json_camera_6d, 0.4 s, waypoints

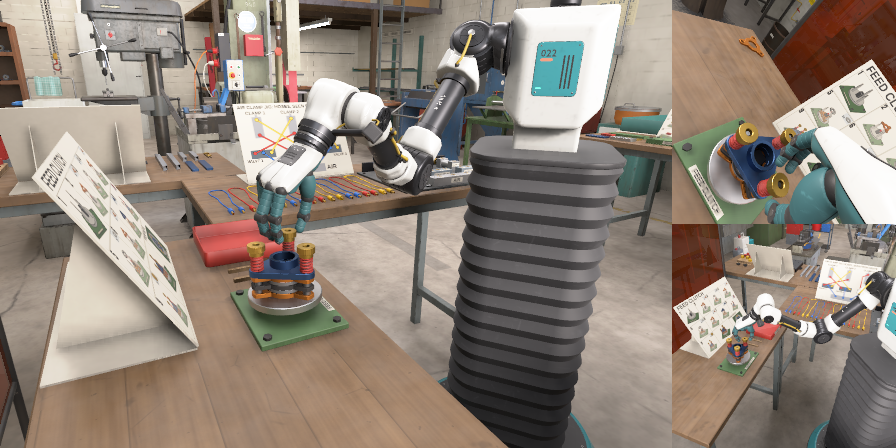R -79 9 723, -9 91 40, -65 25 -72, 39, tips 15 20 124, 24 74 125, 6 74 125, -10 40 66, -22 40 59. Base. Camera 373, 1 -95 -33
{"arm": {"position": [-0.079, 0.009, 0.723], "rotation": [0.755, 0.321, -0.572, -0.650, 0.247, -0.719], "gripper": 0.039, "thumb": [0.015, 0.020, 0.124], "index": [0.024, 0.074, 0.125], "middle": [0.006, 0.074, 0.125], "ring": [-0.010, 0.040, 0.066], "little": [-0.022, 0.040, 0.059]}, "base": [0.000, 0.000, 0.000]}

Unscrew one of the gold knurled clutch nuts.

{"arm": {"position": [-0.078, 0.012, 0.723], "rotation": [0.466, 0.644, -0.607, -0.859, 0.165, -0.484], "gripper": 0.039, "thumb": [0.014, 0.020, 0.124], "index": [0.024, 0.074, 0.125], "middle": [0.007, 0.073, 0.126], "ring": [-0.010, 0.040, 0.065], "little": [-0.022, 0.040, 0.059]}, "base": [0.000, 0.000, 0.000]}
